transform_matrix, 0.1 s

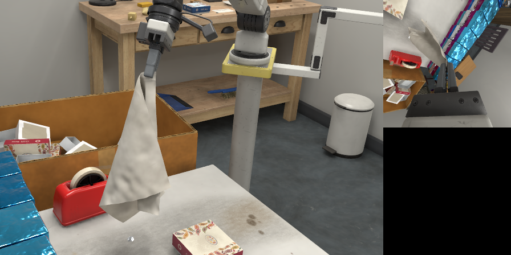R 808 -129 1192, 52 -10 -85, 86 2 52, 2. Camera 1634 124 1497, -88 -18 -44, -22 97 5
matrix: 0.032 0.855 0.518 0.808 0.995 0.021 -0.096 -0.129 -0.093 0.518 -0.850 1.192; gripper: 0.002

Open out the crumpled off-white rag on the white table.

matrix: 0.032 0.855 0.518 0.808 0.995 0.021 -0.096 -0.129 -0.093 0.519 -0.850 1.192; gripper: 0.000
